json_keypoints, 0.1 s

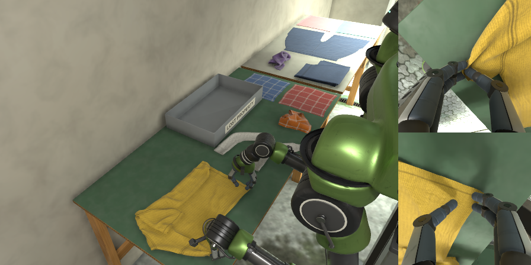R 441 -117 31, -1 0 -100, -91 -42 1, 26, tips 0 -22 146, 12 21 146, -12 20 147. L 364 200 25, -1 0 -100, 82 -57 -1, 0, tips 0 9 144, 12 -3 146, -12 -3 146. Base. Camera 39 663 1004, 48 -61 -62, -80 -59 -4
{"right": {"points": [441.3, -116.6, 151.2, 461.3, -107.2, 31.1, 419.8, -126.5, 31.4], "thumb": [0.0, -22.1, 145.7], "index": [11.5, 21.3, 146.4], "middle": [-11.5, 20.4, 146.7]}, "left": {"points": [364.9, 200.4, 145.2, 372.4, 194.7, 25.1, 356.0, 206.1, 25.2], "thumb": [0.0, 8.5, 144.3], "index": [11.5, -2.9, 146.3], "middle": [-11.5, -3.5, 146.0]}, "base": [0.0, 0.0, 0.000]}

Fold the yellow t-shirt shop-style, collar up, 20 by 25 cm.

{"right": {"points": [440.3, -117.5, 135.7, 461.6, -107.7, 15.7, 419.6, -126.6, 15.6], "thumb": [0.0, -22.0, 145.9], "index": [11.5, 21.4, 146.3], "middle": [-11.5, 20.8, 146.9]}, "left": {"points": [364.8, 200.6, 145.2, 372.3, 194.8, 25.1, 355.9, 206.2, 25.2], "thumb": [0.0, -18.8, 127.4], "index": [11.5, 19.7, 133.8], "middle": [-11.5, 17.6, 133.7]}}
